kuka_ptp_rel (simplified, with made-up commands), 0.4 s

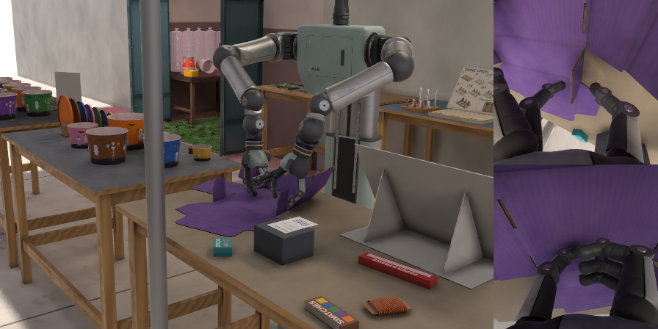R joints 87 12 -115 78 -55 -3 64, 581 -17 19, 13 12 -98, -7 99 11, 0, tips 0 1 143, 23 11 108, 0 12 108, -23 11 108. L joints 89 30 -114 72 -45 10 49, 675 157 59, 20 -30 -93, -2 95 -31, 38, tips 0 32 145, 23 -103 129, 0 -24 146, -23 -103 129. Torso joints 786. Base. Camera 2153 1114 625, -78 -58 -25, -60 80 1

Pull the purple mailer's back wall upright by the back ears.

R: PTP_REL {A1 -0.01, A2 -0.04, A3 -0.01, A4 -0.07, A5 0.00, A6 0.03, A7 -0.02}
R: GRIP(13.4)
L: PTP_REL {A1 -0.35, A2 -0.12, A3 -0.03, A4 -0.30, A5 0.24, A6 -0.05, A7 -0.16}
L: GRIP(34.8)
L: SET_thumb({thumb_x 0.0, thumb_y -3.4, thumb_z 0.4})
L: SET_index({index_x 0.0, index_y -1.0, index_z -1.5})
L: SET_middle({middle_x 0.0, middle_y -7.4, middle_z 1.5})
L: SET_ring({ring_x 0.0, ring_y 0.5, ring_z -0.3})
